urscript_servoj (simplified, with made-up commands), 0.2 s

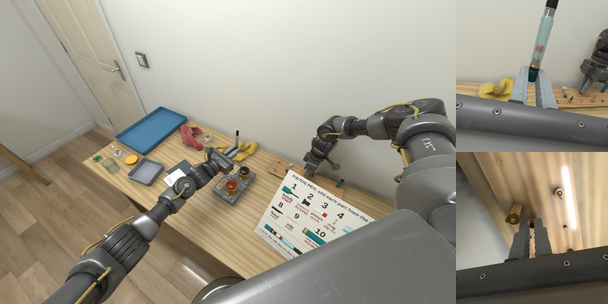R joints 78 58 -123 72 -47 6 75, 462 -568 39, 0 0 -100, -55 84 0, 9. L joints 39 -7 -60 55 -8 11 -152, 598 -237 194, 43 -90 0, -90 -43 0, 12. Torso joints 875. Base. Head -20 48. Camera 124 -27 749, 63 -23 -74, -34 -94 0
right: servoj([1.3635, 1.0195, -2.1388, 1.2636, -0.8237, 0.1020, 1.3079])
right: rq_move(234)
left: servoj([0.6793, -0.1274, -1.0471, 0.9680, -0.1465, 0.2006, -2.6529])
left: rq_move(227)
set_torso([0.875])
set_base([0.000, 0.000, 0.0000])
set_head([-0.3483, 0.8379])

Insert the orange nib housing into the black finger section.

right: rq_move(254)
left: rq_move(254)
set_base([0.000, 0.000, -0.0002])
